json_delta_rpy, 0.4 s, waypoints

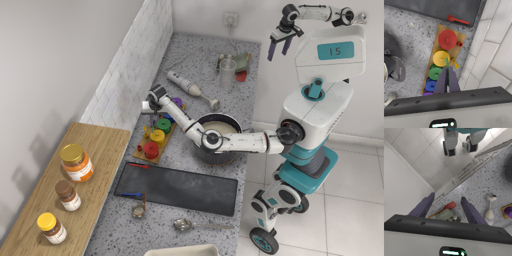R 372 -215 1194, 7 -2 -100, 32 95 0, 85. L 613 469 1070, 26 -2 -97, 63 76 15, 6. Base. Camera -235 1132 2320, 42 -47 -77, -75 -66 -1

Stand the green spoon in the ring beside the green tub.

{"right": {"position": {"x": 0.0, "y": 0.4, "z": 0.0}}, "left": {"position": {"x": 69.9, "y": -50.9, "z": -30.2}, "rotation": {"roll": -17.1, "pitch": -9.3, "yaw": 16.1}, "grip": 0.00}, "base": {"forward": -0.1, "left": 0.0, "turn_left": 0.0}}
